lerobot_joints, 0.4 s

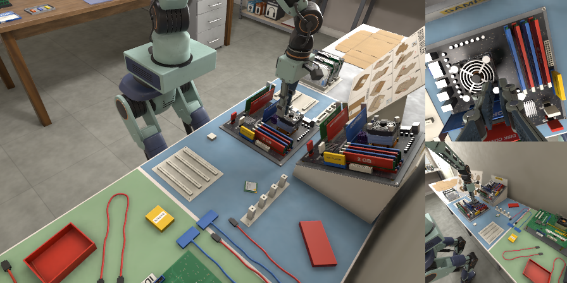R joints 24 29 44 114 -27 47 -143, 457 87 98, 0 0 -100, -4 -100 0, 10. Torso joints 313. Base. Camera 771 -612 630, -47 55 -69, 73 68 5
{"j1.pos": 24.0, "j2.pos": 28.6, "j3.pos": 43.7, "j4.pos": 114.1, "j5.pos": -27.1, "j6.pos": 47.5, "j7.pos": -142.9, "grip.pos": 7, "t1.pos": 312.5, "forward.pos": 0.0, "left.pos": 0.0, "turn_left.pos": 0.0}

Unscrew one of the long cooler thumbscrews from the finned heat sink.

{"j1.pos": 23.8, "j2.pos": 28.0, "j3.pos": 43.3, "j4.pos": 113.9, "j5.pos": -26.2, "j6.pos": 47.8, "j7.pos": -141.1, "grip.pos": 15, "t1.pos": 312.9, "forward.pos": 0.0, "left.pos": 0.2, "turn_left.pos": 0.0}
